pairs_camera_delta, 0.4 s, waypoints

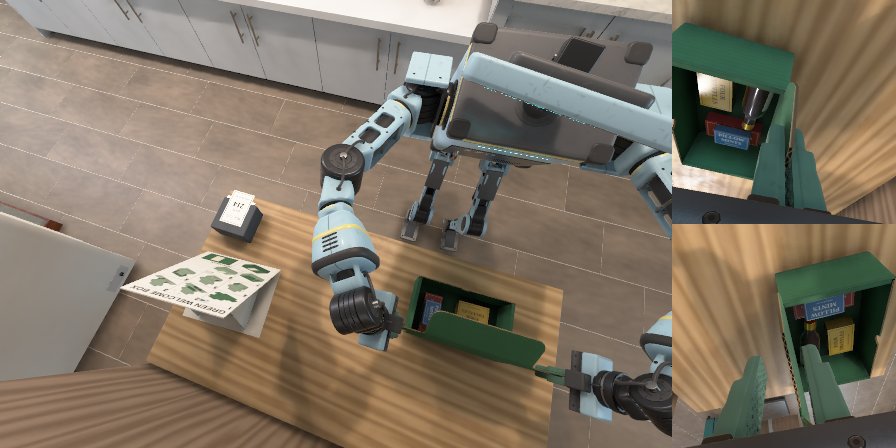R 133 231 702, 48 38 79, 28 -92 28, 29. L 461 330 686, -34 19 92, -27 92 -29, 2. Base. Camera 1771, -7 -35 -94

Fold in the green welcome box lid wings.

R: position x=+23 y=+15 z=+40 rotation rx=-0.1 ry=-0.2 rz=+0.0 grip=-9 | L: position x=+1 y=+1 z=+2 rotation rx=+0.3 ry=+0.0 rz=+0.1 grip=-2 | base forward=+0 left=+0 turn_left=+0.0
